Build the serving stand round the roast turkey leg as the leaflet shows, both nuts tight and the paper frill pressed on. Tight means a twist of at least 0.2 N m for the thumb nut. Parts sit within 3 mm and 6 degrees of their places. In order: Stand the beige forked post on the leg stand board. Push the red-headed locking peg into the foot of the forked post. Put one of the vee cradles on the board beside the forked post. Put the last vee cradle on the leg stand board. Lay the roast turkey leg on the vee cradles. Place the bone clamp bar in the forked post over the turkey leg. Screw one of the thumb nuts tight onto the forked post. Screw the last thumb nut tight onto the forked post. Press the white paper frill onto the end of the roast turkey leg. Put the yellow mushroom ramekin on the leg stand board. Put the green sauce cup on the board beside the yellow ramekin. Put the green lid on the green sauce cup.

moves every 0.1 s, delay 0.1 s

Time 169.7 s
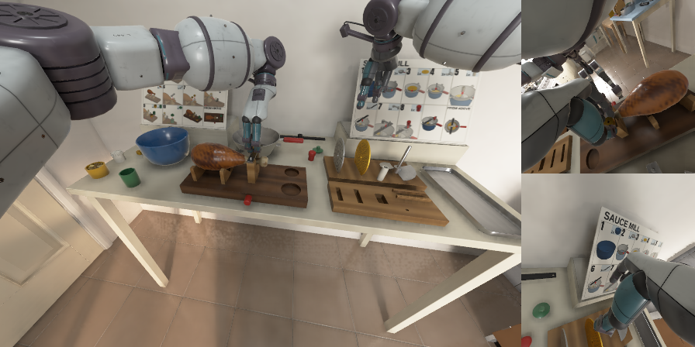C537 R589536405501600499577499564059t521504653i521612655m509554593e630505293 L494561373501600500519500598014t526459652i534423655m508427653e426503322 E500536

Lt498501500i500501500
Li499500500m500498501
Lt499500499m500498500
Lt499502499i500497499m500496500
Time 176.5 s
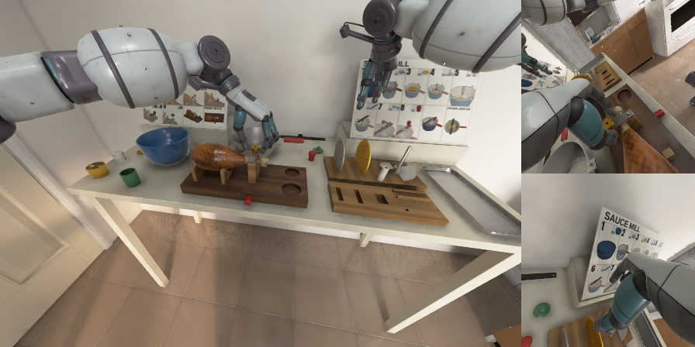C537 R589536405501600499577499564059t521504653i521612655m509554593e630506293 L494562373500600500403500523035t523469653i534414655m509413655e385515310 E500536

L500500499500476500500t499500500
L499499499500464500500e478476479
L499499498500459500500
L500498499501461499500t500497500i500504500m500504500e486465478
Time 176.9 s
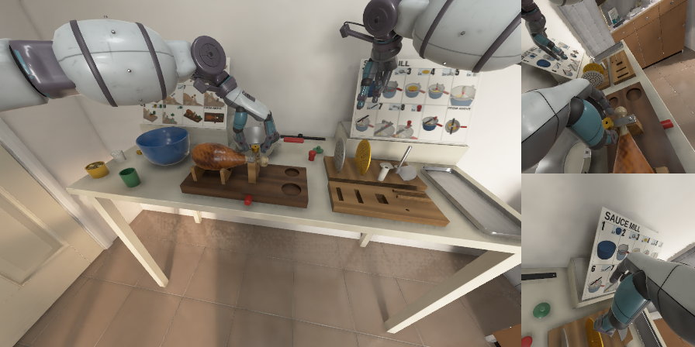C537 R589536405501600499577499564059t521504653i521612655m509554593e630505293 L494562372499600499401499488034t522469653i534414654m509414654e380509305 E500536

L502499499501466499500t500493500i500507500m500507500
L502499500501476499500t500491500i500510500m500510500
L501500499501486500500t500493500i500504500m500507500e498490494
L500500500501494500500t500493498i499503499m499503498
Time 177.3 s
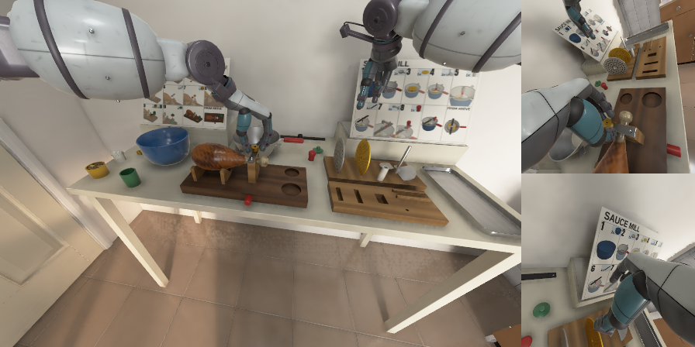C537 R589536405501600499577499564059t521504653i521612655m509554593e630506293 L494562372500600500414500449019t522462653i534423655m509422655e376497299 E500536

Lt502481493i498507497m499508495e498506501
Lt504470487i498514494m499514492
Lt503475490i499511496m499514494
L500499500500503500500t501480493i499510497m499514495
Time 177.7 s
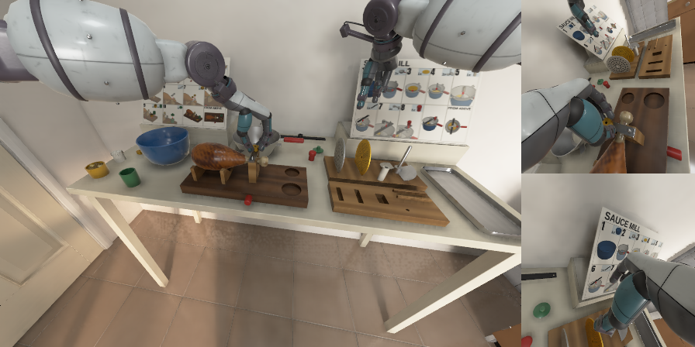C537 R589536405501600499577499564059t521504653i521612655m509554593e630505293 L494562372500600500416500446013t523457651i533426653m509421654e376498298 E500536

L500499500500508500500t502478492i498510497m499516494
L499499501500514500500t502474490i498510497m499518493
L499499501500520500500t502471488i498511496m500518492
L499499501500524500500
